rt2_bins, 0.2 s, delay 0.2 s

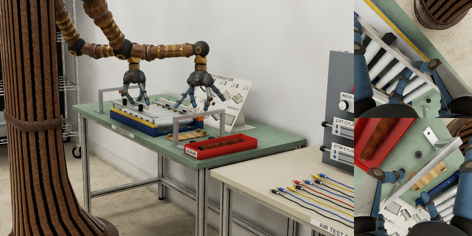R 604 -395 983, 0 0 -100, 0 100 0, 67, tips 0 -43 179, 146 0 158, 0 43 179, -146 0 157. L 477 40 944, 0 0 -100, -100 0 0, 5, tips 0 13 178, 141 0 161, 0 -11 178, -141 0 162. Base. Camera -933 -2466 1568, 54 80 -24, 83 -56 0

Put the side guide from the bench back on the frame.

0 128 128 128 128 128 128 167 128 128 128 128 128 128 128 128 128 128 128 128 128 127 124 128 128 128 255 128 128 128 128 128 128 128 128 128 128 128 128 128 128 128
